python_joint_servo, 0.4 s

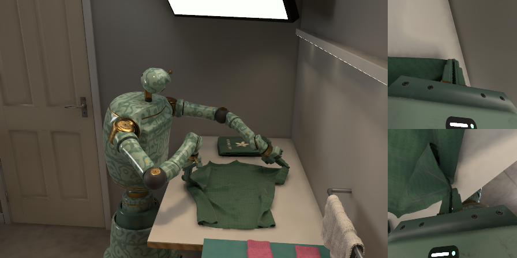R joints 75 34 -70 125 130 -123 -25, 350 -92 890, -21 13 -97, -43 -90 -3, 4. L joints 94 23 -103 60 57 -68 -22, 768 255 874, 70 31 -64, 71 -32 62, 4. Torso joints 256. Base. Camera 1010 -1574 1708, -37 87 -33, 92 38 -1
right.servo_j([1.312, 0.599, -1.225, 2.179, 2.266, -2.139, -0.440])
right.gripper.move(0.004)
left.servo_j([1.638, 0.396, -1.790, 1.046, 0.996, -1.184, -0.379])
left.gripper.move(0.004)
torso.move(0.256)
base.move(0.000, 0.000, 0.000)

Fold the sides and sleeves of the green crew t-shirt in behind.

right.servo_j([1.416, 0.558, -1.285, 2.247, 2.343, -2.105, -0.273])
right.gripper.move(0.006)
left.servo_j([1.637, 0.396, -1.790, 1.046, 0.996, -1.183, -0.378])
left.gripper.move(0.000)
